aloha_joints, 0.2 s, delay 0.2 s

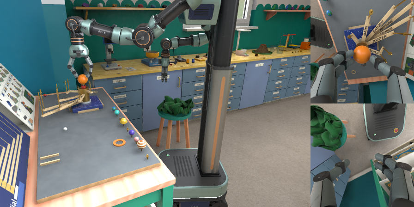R joints -46 4 130 1 -84 -80, 175 -255 46, 0 -3 -100, 13 99 -3, 60, tips 0 -39 146, 12 38 146, -12 38 146. L joints 43 -10 60 -7 -103 -163, 621 153 186, 0 0 -100, 98 21 0, 36, tips 0 27 145, 12 -27 147, -12 -26 146. Torso joints 798. Base. Camera 291 1215 477, -3 -92 -39, -100 3 1
[0.751, -0.170, 1.050, -0.129, -1.805, -2.845, 0.29, 0.000, 0.027, 0.145, 0.012, -0.027, 0.147, -0.012, -0.026, 0.146, -0.797, 0.063, 2.269, 0.009, -1.469, -1.400, 0.47, 0.000, -0.039, 0.146, 0.012, 0.038, 0.146, -0.012, 0.038, 0.146, 0.798, 0.000, 0.000, 0.000]

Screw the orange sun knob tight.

[0.750, -0.169, 1.052, -0.129, -1.806, -2.792, 0.34, 0.000, 0.031, 0.145, 0.012, -0.030, 0.146, -0.012, -0.029, 0.146, -0.798, 0.063, 2.269, 0.009, -1.468, -1.400, 0.47, 0.000, -0.039, 0.146, 0.012, 0.038, 0.146, -0.012, 0.038, 0.146, 0.798, 0.000, 0.000, 0.000]
